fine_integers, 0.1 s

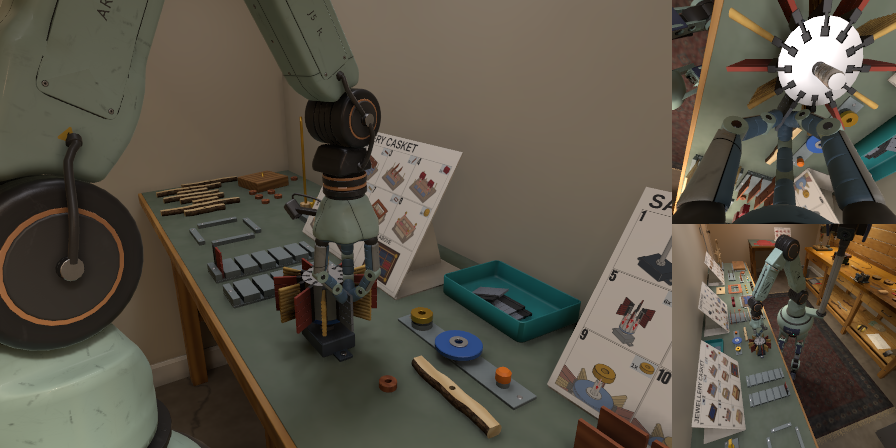R 289 -210 120, 0 0 -100, 56 -83 0, 0, tips 0 -10 146, 6 4 145, -5 4 145. Base. Camera -334 -258 455, 93 9 -34, 9 -100 -3
28851,-20985,12008,30008,9184,34,0,0,-962,14588,566,447,14482,-517,447,14543,0,0,0

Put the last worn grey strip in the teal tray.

28852,-20985,12408,30004,9177,37,1579,0,1045,13386,-1498,-955,12882,1589,-1140,12741,-18,-11,0
